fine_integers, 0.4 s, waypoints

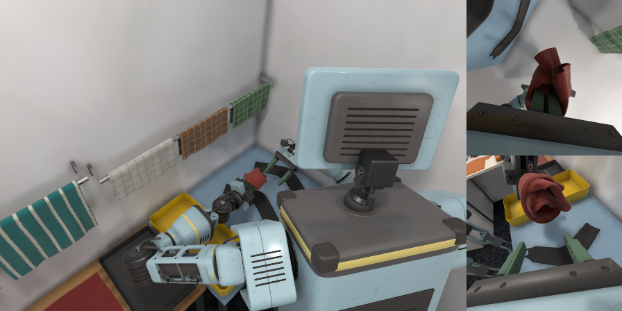R 479 41 201, -32 71 -62, 92 39 -1, 73. L 447 122 225, 60 -80 -10, 38 17 91, 4. Base. Camera -265 391 1099, 70 -17 -70, -21 -98 2
47876,4133,20124,-12817,-19306,-6003,7252,44707,12243,22523,14447,8489,1684,417,0,0,0

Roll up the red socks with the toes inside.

47545,5075,21115,-12166,-18693,-6440,8252,44461,12657,22110,15793,6249,3212,480,1,1,2
